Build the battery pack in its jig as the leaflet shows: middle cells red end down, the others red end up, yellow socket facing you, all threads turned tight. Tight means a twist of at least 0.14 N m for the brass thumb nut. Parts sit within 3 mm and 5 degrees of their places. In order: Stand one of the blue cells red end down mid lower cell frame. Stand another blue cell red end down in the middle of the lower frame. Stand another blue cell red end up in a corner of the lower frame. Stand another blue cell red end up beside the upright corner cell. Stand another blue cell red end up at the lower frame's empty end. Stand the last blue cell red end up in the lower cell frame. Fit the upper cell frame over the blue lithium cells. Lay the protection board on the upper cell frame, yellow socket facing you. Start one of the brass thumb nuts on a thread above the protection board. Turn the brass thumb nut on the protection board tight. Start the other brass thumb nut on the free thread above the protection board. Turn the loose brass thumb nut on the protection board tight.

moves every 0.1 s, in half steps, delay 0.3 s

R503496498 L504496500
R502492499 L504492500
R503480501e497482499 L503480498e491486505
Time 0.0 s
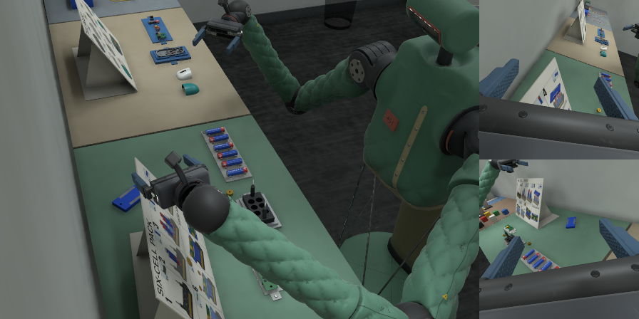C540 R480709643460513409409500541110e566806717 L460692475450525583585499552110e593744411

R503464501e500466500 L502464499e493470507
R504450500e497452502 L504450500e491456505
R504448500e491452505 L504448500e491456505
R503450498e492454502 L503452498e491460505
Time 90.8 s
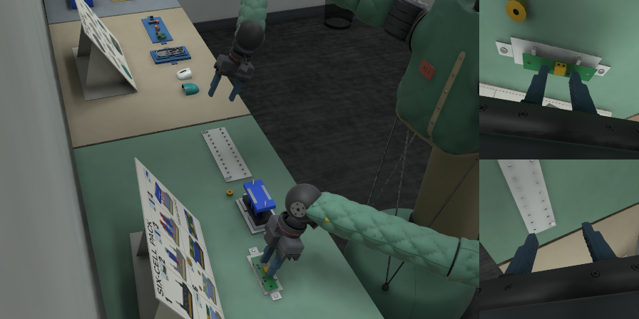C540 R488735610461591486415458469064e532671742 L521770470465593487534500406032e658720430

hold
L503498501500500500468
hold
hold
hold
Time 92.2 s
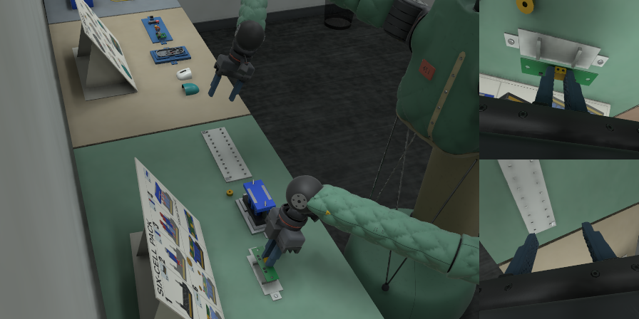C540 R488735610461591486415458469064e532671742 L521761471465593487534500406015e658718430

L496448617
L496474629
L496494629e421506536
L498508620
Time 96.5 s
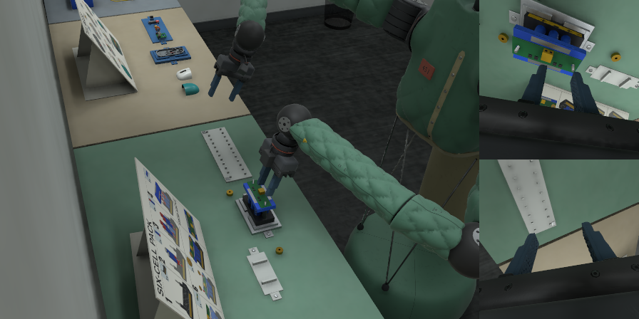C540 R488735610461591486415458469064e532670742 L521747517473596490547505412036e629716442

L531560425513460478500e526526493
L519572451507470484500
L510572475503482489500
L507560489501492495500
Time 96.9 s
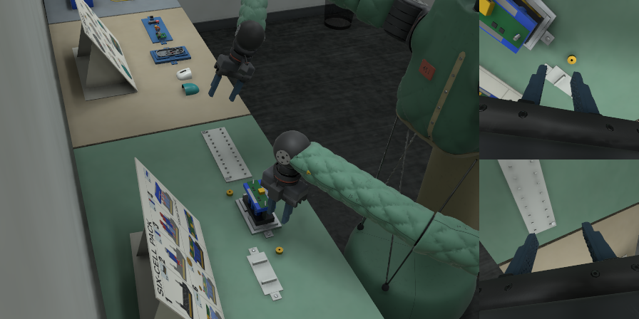C540 R489735610461591486415458469064e532671742 L529752494493600498577504436036e641717436

L503538498
L503520498
L502508499
L502500499
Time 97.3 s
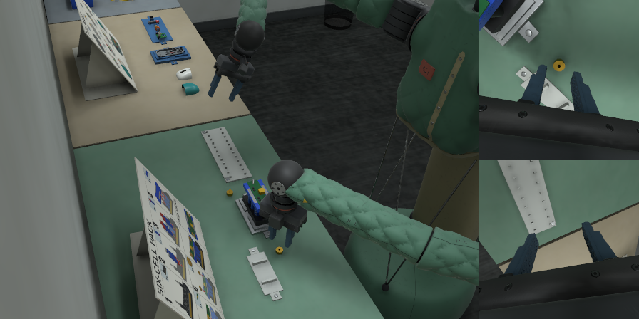C540 R488735610461591486415458469064e532671742 L531767489500600501584500446036e645723436

hold
hold
L502508499
L502518499
L503524501
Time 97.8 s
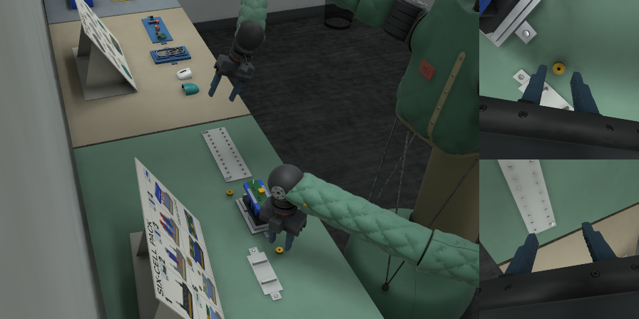C540 R488735610461591486415458469064e532671742 L531769489500600500584500445036e645725436

L503522501
L503516501
L502510499
L502504499
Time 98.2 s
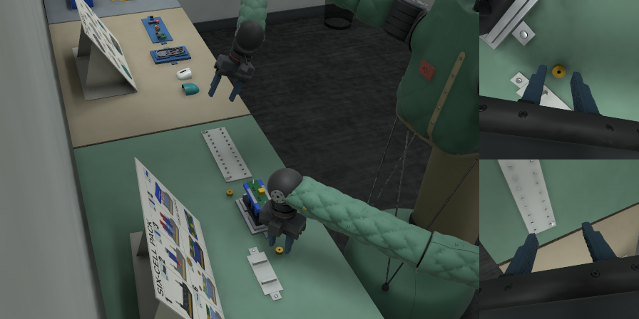C540 R488735610461591486415458469064e532671742 L531773489500600500584500445036e645727436

hold
hold
L503498501500500500464
hold
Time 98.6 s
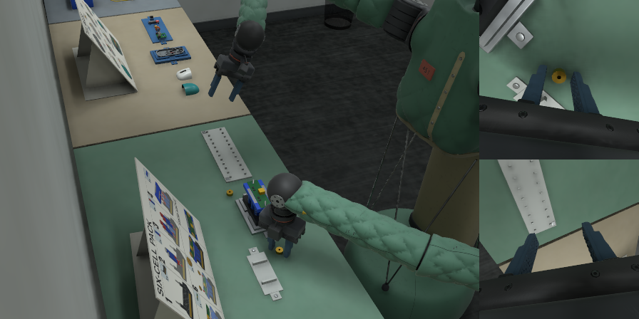C540 R488735610461591486415458469064e532671742 L530776489500600500584500445036e645728437

hold
hold
hold
hold
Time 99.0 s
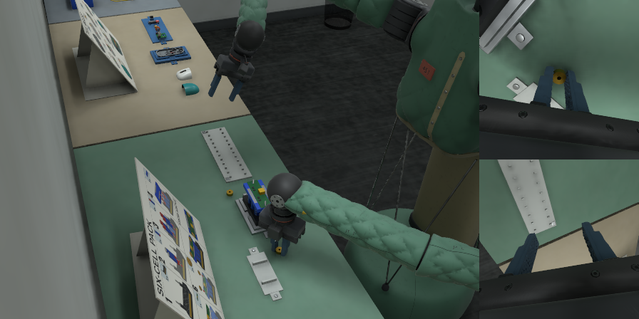C540 R488735610461591486415458469064e532671742 L531776489500600500584500445018e645728437

L502478499
L502456499500498500500e490482499
L501428502501494502500e483468499
L500402507500490500500
L495382519500476500500
L489376532500460500500
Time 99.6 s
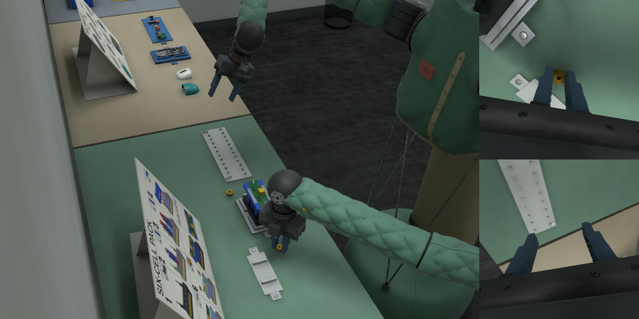C540 R488735610461591486415458469064e532671742 L530773489500600500584500446018e645726436

L481402554500442500500e442446517
L474438569500430500500e435448523
L472472573500428500500e434478531
L477504566502434499500e442512535
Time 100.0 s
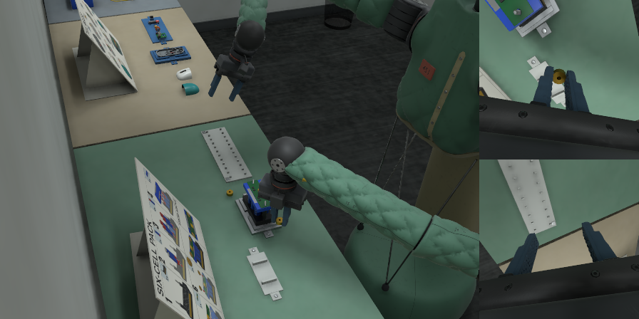C540 R488735610461591486415458469064e532671742 L529748494500600500593501463018e639717437

L484520547500446500500e462522526
L490526530501458502500
L496526516501476502500
L500516504
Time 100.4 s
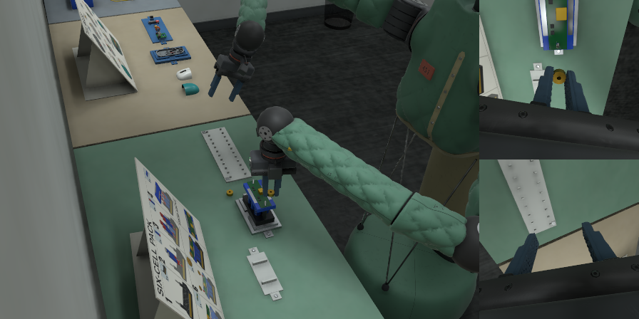C540 R488735610461591486415458469064e532671742 L523742509500600500599500514018e627711442

L503508501
hold
hold
hold
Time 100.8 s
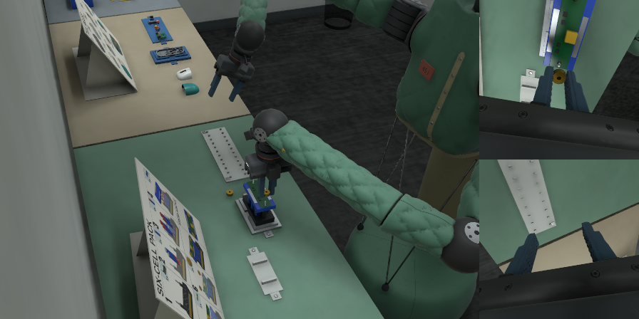C540 R488735610461591486415458469064e532671742 L521747513500600500594500533018e625714444

L503500498500498500500
L503504498
L502508499500500500500
L502508499
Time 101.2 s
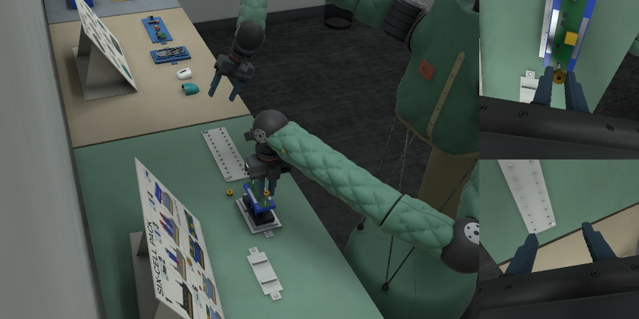C540 R488735610461591486415458469064e532671742 L521748514500600500594500533018e625715444

L502506499
L502506499
L503508501
L503508501
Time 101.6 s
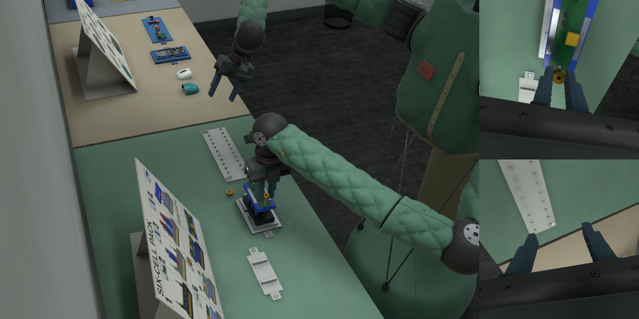C540 R488735610461591486415458469064e532671742 L521750513500600500594500534018e625716444

L503506498
L503506498
L503506501
L503498501
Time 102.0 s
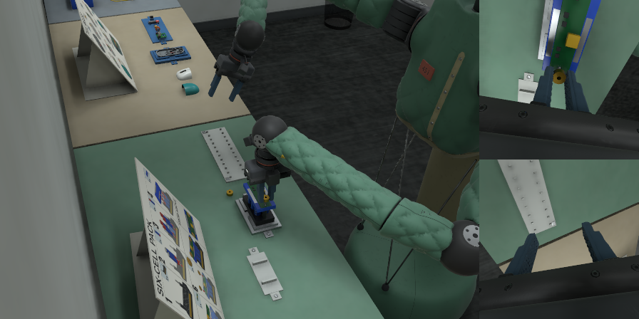C540 R488735610461591486415458469064e532671742 L521752513500600500594500534018e625717444

hold
hold
hold
L503496498
hold
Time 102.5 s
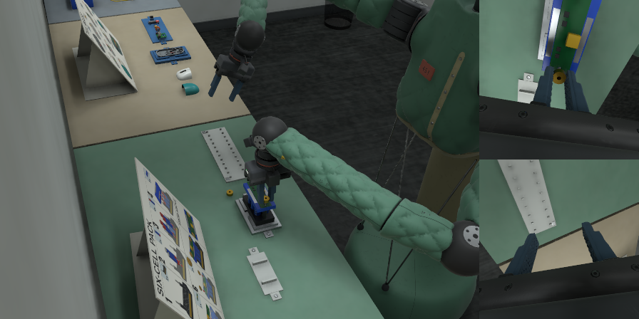C540 R488735610461591486415458469064e532671742 L521752513500600500594500534018e625717444

hold
L503496501
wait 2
L504496500
L504498500
L502502499
L502506499
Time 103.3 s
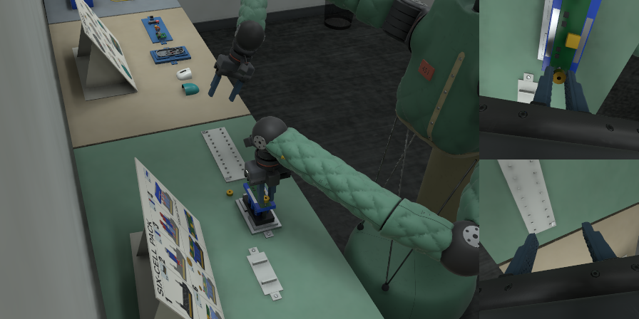C540 R488735610461591486415458469064e532671742 L521752513500600500594500534018e625717444

L503498501
hold
hold
L503496498
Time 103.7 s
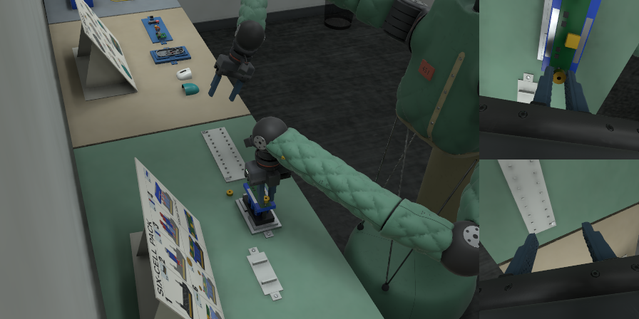C540 R488735610461591486415458469064e532671742 L521753513500600500594500534018e625718444

hold
hold
hold
L500496500
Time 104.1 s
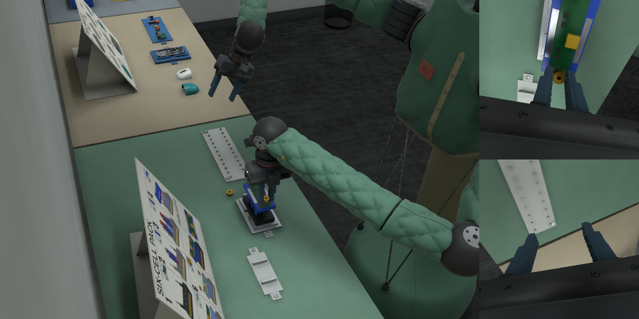C540 R488735610461591486415458469064e532671742 L521752513500600500594500534018e625718444

hold
L503496501
hold
L503500501
L502504499
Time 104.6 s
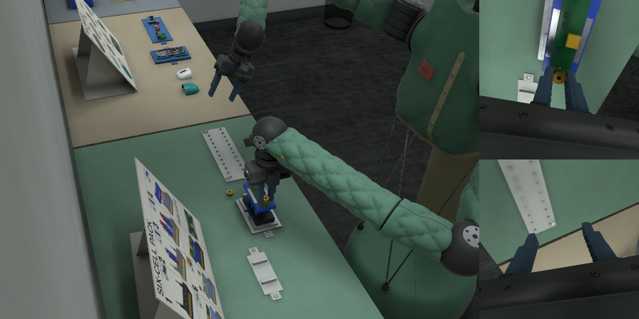C540 R488735610461591486415458469064e532671742 L521752513500600500594500534018e625717444

L502506499
L502506499
L504506500
L504506500
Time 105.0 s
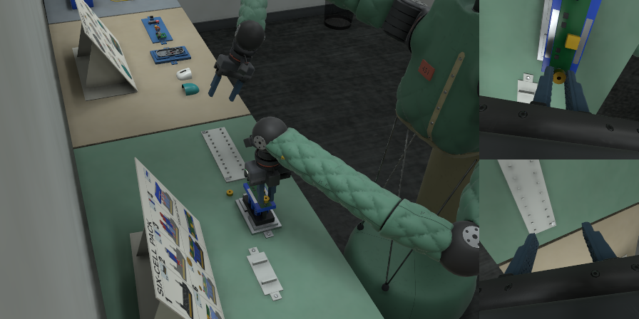C540 R488735610461591486415458469064e532671742 L521753514500600500594500534018e625718444

hold
L502496499
hold
hold
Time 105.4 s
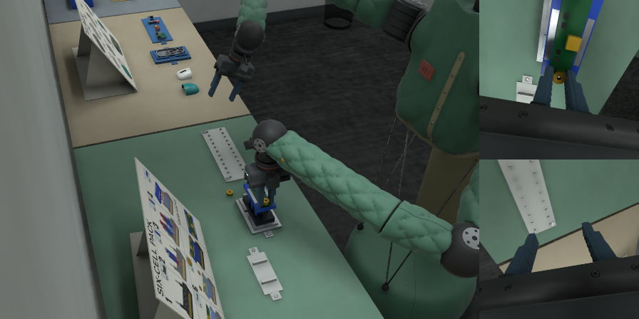C540 R488735610461591486415458469064e532671742 L521755514500600500594500534018e626719444

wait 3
L502498499498544501500
L503498501498588501500
L504498500500600500500e492488502
L503498498500602500500
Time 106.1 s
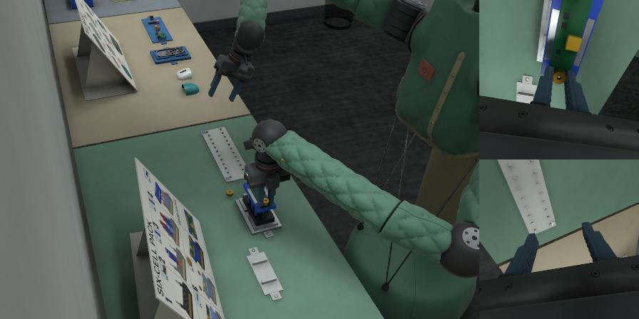C540 R488735610461591486415458469064e532671742 L521755513500600500594500534018e625719445

L503498498500602500500
L502498499500604500500e492488502
L502498499500602500500
L502498499500602500500
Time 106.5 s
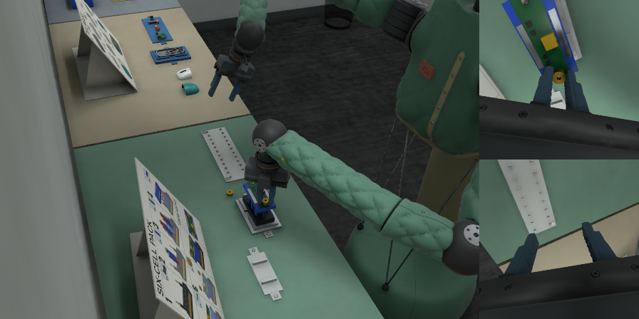C540 R488735610461591486415458469064e532671742 L521755514500600500593500464018e626716444

L504498500500602500500e492490502
L503498501500602500500
L503498501499606498500
L502498499500602500500e491494505
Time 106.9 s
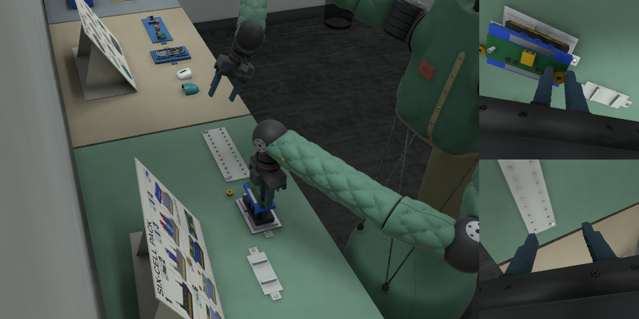C540 R488735610461591486415458469064e532671742 L521755513500600500540500408018e626713443

L502498499500602500500
L503498498500602500500
L503498501500604500500e492490502
L503498501500596500500
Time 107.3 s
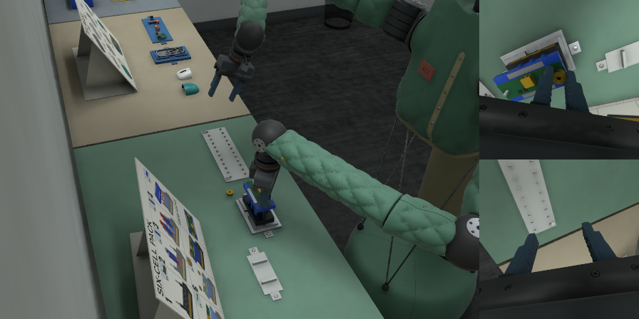C540 R488735610461591486415458469064e532671742 L521755513500600500472500404018e626710443

L503498501500572500500
L503498501500548500500
L503498501500536500500
L503498501500534500500
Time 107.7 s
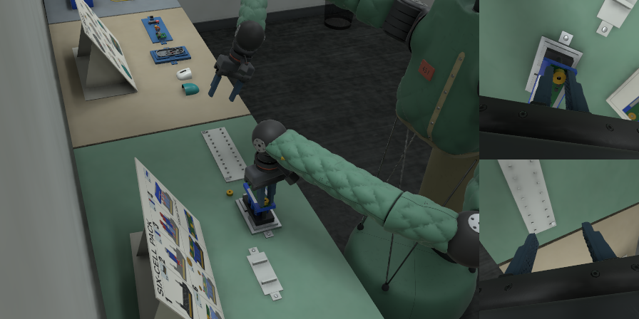C540 R488735610461591486415458469064e532671742 L521755513500600500409500459018e626708442

L504498500500534500500
L503498501500538500500e491498505
L502498499500562500500
L502498499500590500500
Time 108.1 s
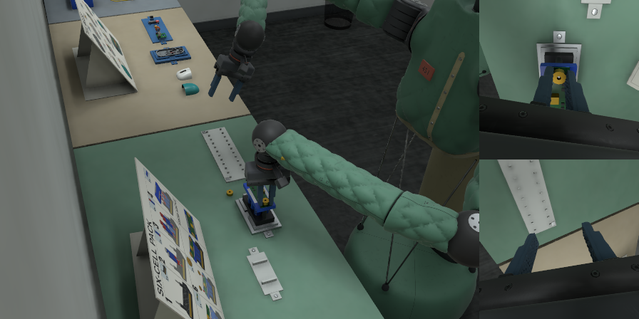C540 R488735610461591486415458469064e532671742 L521755513500600500401500490018e626707442

L502498499500602500500e490496506
L503498501500600500500
L503498501500602500500
L503498498500604500500e491496505
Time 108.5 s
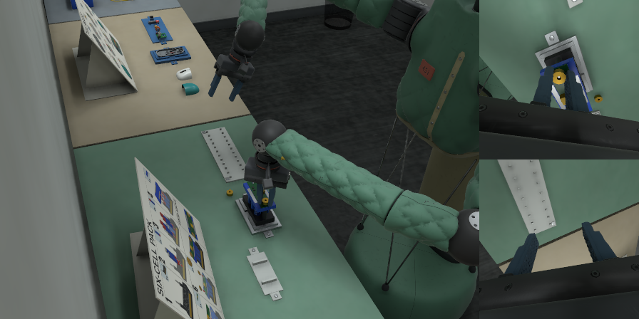C540 R488735610461591486415458469064e532671742 L521755513500600500407500537018e626706442

L504498500500602500500
L504498500500604500500
L503498501500602500500e490492503
L503498501499594498500
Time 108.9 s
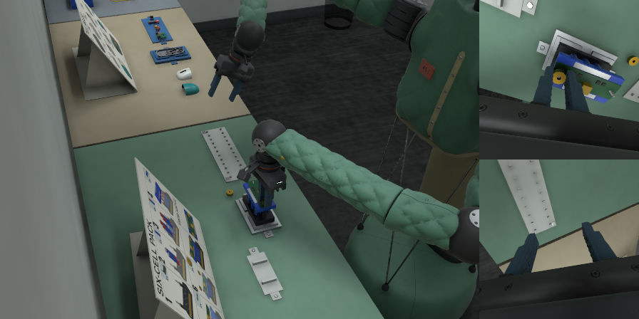C540 R488735610461591486415458469064e532670742 L521755513500600500460500592018e626704442

L503498498499560498500
L503498498500520500500
hold
hold
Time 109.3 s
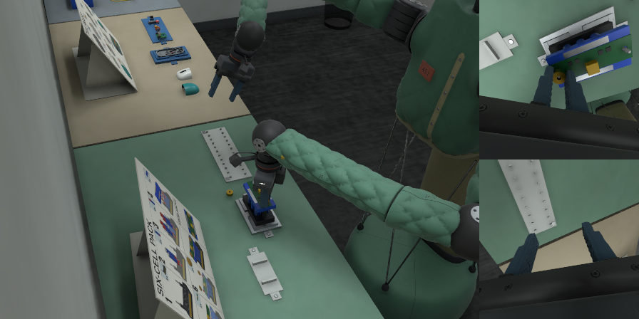C540 R489735610461591486415458469064e532672742 L521755514500600500535500594018e625702442

L503498501500500500510
L503498501500500500509
hold
hold
L502496499500492500500
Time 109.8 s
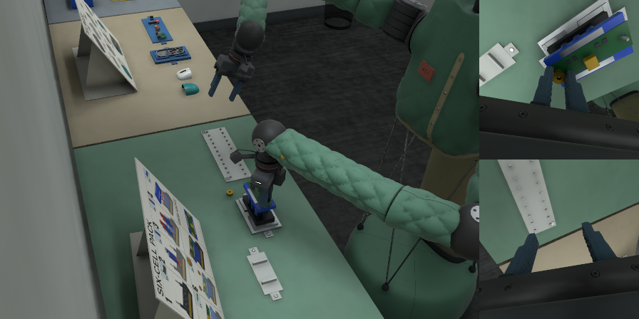C540 R488735610461591486415458469064e532671742 L521755513500600500543500590018e625702442

L502496499500456500500
L502498499501416502500
L504498500501398502500e493514507
L504496500500396500500
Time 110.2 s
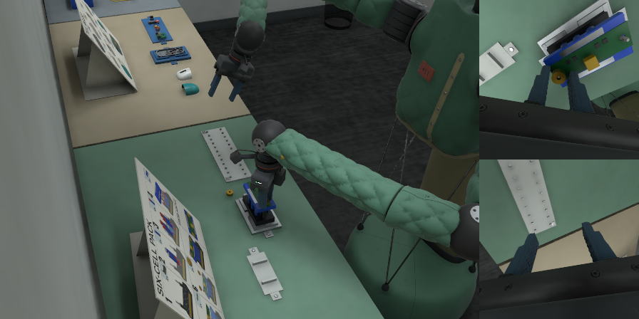C540 R488735610461591486415458469064e532671742 L521755513500600500541500591027e625702442

L503496498500394500500e491510508
L502498499500394500500
L502496499500396500500e493508504
L503498501500394500500
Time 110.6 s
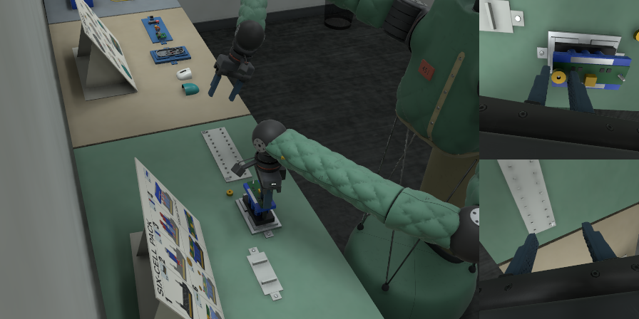C540 R488735610461591486415458469064e532671742 L521755513500600500472500596027e626704442

L502496499500394500500
L503496501500394500500
L504498500500394500500e493514507
L502496499500394500500
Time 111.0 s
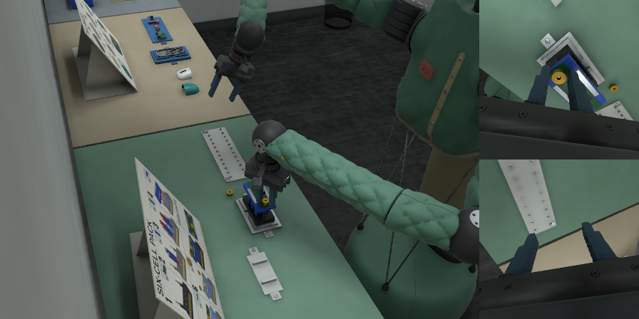C540 R488735610461591486415458469064e532671742 L521755513500600500416500555027e626705442

L502496499500396500500
L503500501500396500500e491514508
L503498501500392500500
L502496499500394500500
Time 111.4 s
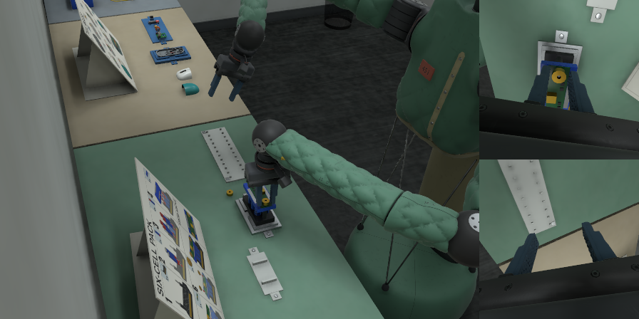C540 R488735610461591486415458469064e532671742 L521754513500600500406500467027e626708442

L503498498500396500500e493514507
L504498500500396500500
L504498500498394501500
L502498499500396500500e493516507
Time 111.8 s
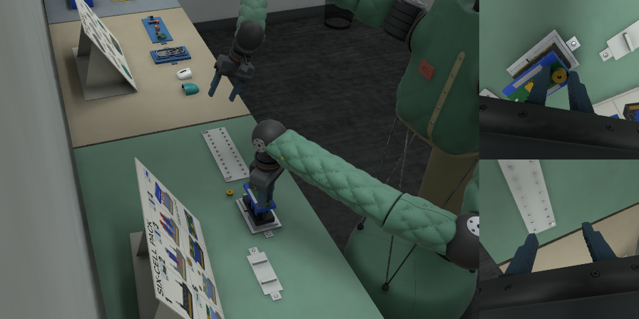C540 R488735610461591486415458469064e532671742 L521755513500600500458500409027e625710443

L502496499501396502500
L502496499501394502500
L503496501500394500500e490518511
L503498501500394500500
